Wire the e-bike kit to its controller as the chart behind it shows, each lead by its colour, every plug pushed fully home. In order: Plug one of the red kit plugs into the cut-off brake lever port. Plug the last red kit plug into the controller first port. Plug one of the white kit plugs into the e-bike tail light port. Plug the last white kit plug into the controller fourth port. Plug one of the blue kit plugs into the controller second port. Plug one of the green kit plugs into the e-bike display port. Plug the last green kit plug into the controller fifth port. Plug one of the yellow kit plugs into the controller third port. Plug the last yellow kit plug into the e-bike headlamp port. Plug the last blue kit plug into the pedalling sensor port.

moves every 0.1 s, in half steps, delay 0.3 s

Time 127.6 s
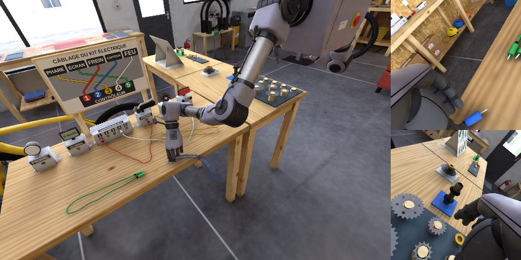C539 R625615571498600498442500582096t515488623i526605624m505606625r484606622l460602603e690598497 L463660397499600500493500600023t515472625i522435625m505434625r489460566l473462559e525587377

hold
Lt501500500
hold
hold
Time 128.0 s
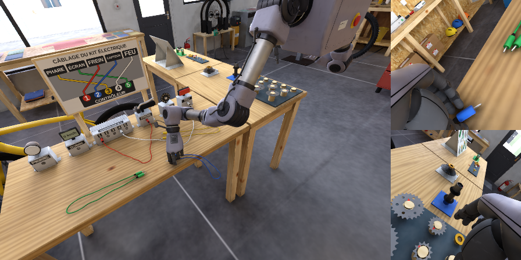C539 R624615571498600498442500582096t515488623i526605624m505606625r484606622l460602603e690598497 L462665397498600500493500600022t514472624i522435625m505434625r489460566l473462559e527590381

Lt501498500i500502500m500501500
L501502498t501495500i500505500m500505500
L501502498501500498500i499505500
Lt501494500i499506500m500505500
L503504499500498500500t501494500i499506500m500505500
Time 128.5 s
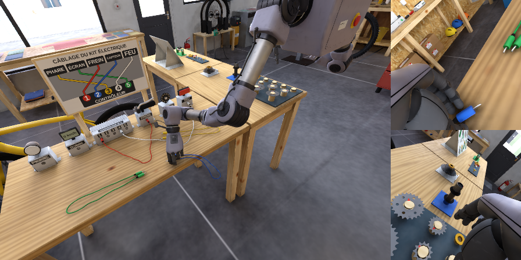C539 R624615571498600498442500582096t515488623i526605624m505606625r484606622l460602603e690598497 L462665397498600500493500600022t514472624i522435625m505435625r489460566l473462559e527590381

L503504499t501494500i499506500m500505500
Lt501493500i499506500m500505500
L503506497t501498499i500501499m500505500
Lm500505500
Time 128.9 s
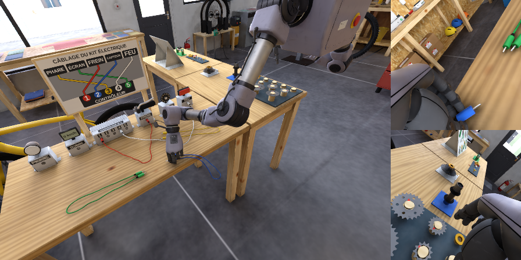C539 R624615571498600498442500582096t515488623i526605624m505606625r484606622l460602603e690598497 L462665398498600501493499600012t514468625i521442626m505441625r489460566l473462559e527589380

Lt501491498i500506498m500501499
L503504499t501486497i499508499m500501499r500500499l500500498
L503502499t502482495i499509498m500502498r500500497
Lt502483495i499509497m500505497l500500497
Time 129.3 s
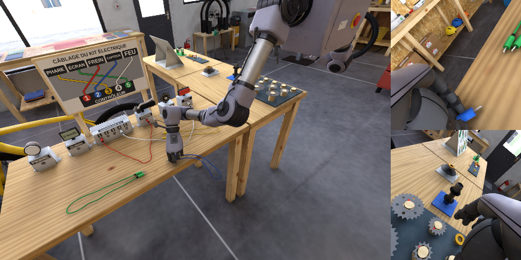C539 R624615571498600498442500582096t515488623i526605624m505606625r484606622l460602603e690598497 L462665397498600501493499600008t514468625i521443626m505446626r489460566l473462559e527589380

Lr500500497
Lr500500497l500500498
Li499509497l500500498
Lr500500497l500500498
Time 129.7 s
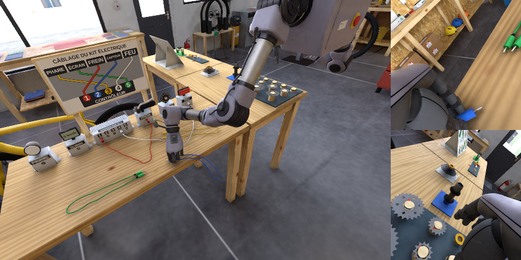C539 R624615571498600498442500582096t515488623i526605624m505606625r484606622l460602603e690598497 L462664397498600501493499600006t514466625i521445626m505445625r489459563l473462557e527589380

hold
Lr500499497l500499498
hold
L494500500500504500500
